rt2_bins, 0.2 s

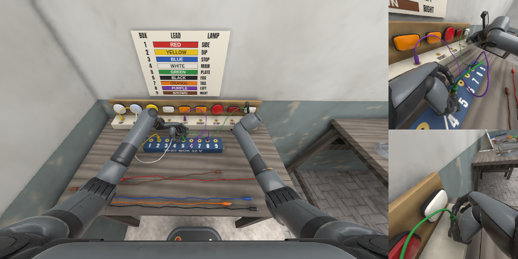R 718 -339 57, 69 16 -70, 10 -99 -12, 0, tips 17 35 107, 25 59 109, 6 45 63, -14 43 56. L 561 62 59, -51 -51 -69, -78 61 13, 10, tips 17 -27 108, 26 -64 109, 6 -44 75, -13 -41 67. Base. Head 0 49. Camera 126 1 631, 66 0 -75, 0 -100 0

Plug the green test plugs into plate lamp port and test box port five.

0 128 128 128 128 128 128 255 128 128 128 128 128 128 128 128 128 128 128 128 129 127 129 128 128 127 230 128 128 128 128 128 128 128 128 128 128 128 128 128 128 128 128 128
